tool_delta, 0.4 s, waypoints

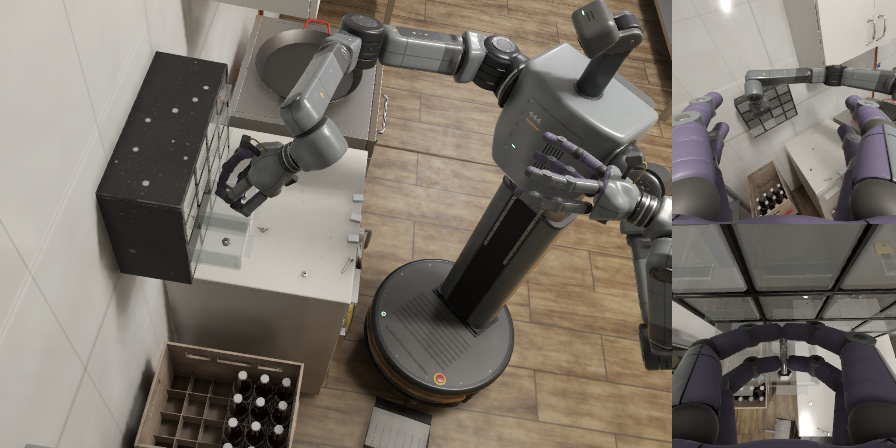R -94 1054 784, -69 72 8, 11 0 99, 0, tips 22 -10 155, 22 7 155, -22 12 156, -22 -13 155. L 481 815 715, -87 7 49, 48 34 81, 151, tips 22 88 176, 22 -88 176, -22 -88 176, -22 88 176. Camera 2448, 11 82 56, 99 -13 0

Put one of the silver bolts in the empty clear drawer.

R500500501500500500500t500501499i500499499m500499499r500502500 L500499501
